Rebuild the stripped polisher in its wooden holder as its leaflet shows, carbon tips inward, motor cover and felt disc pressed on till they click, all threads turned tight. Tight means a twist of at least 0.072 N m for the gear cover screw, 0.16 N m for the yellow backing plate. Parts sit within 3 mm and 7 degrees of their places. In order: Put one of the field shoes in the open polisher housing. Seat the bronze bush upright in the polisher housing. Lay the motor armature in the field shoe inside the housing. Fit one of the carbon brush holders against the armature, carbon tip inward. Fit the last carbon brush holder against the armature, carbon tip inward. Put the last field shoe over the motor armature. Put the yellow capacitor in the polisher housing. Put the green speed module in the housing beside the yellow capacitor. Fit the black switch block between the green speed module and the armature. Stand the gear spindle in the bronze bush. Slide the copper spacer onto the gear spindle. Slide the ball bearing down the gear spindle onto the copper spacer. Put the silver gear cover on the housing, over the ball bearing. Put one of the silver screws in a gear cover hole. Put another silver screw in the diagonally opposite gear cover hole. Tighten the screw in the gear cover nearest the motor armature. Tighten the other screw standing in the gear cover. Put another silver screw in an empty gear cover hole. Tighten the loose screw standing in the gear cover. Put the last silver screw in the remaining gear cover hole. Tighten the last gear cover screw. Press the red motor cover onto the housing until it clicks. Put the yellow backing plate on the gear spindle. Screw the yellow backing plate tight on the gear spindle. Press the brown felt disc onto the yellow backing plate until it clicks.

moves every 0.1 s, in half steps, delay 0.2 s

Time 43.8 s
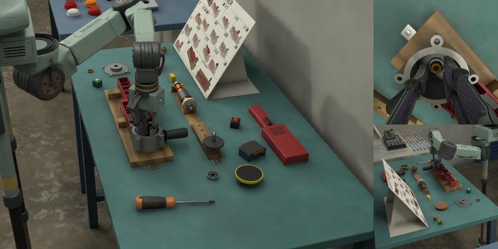C533 R476726581500600500412500547023e459672670

R521458554500482500533
R533474583500472500500
R540492600500466500500
R542504609500464500500
R542510609502464501500
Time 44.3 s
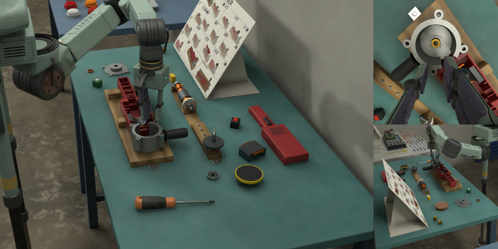C533 R480715592500600500407500536027e451669676

R542512609502462501500
R543516610502462501500
R543516610501464498500
R542516609501464498500
R541516606501464498500
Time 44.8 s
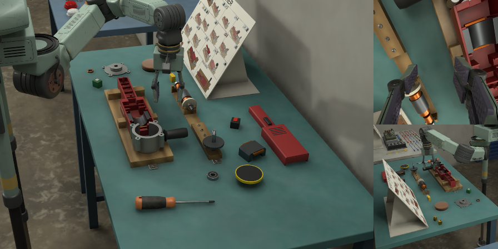C533 R491717619499600499400499504056e435675688

R538514594503468499500
R530512576503474499500
R521508554503482499500
R511504530501490498500
hold
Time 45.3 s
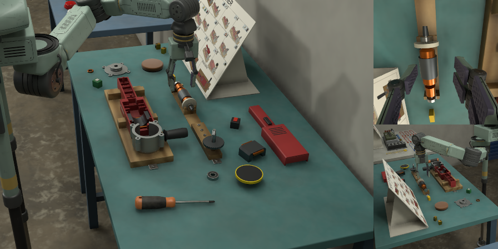C533 R501721645500600500403499475056e426678693

hold
hold
R501500498
hold
R501500498
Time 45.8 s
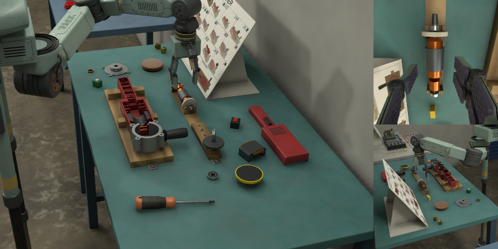C533 R502721648500600500404500471056e425678693

R501500498
hold
hold
R503518499
R505538496
R504546498
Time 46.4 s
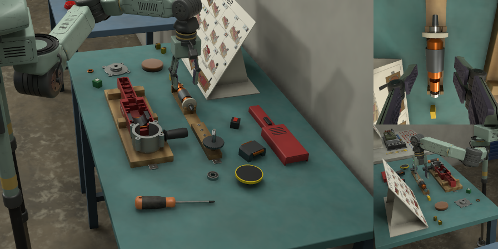C533 R502721648500600500404500471056e426678693

R501540498
R498532499
R500524500
R499512502
R500504500
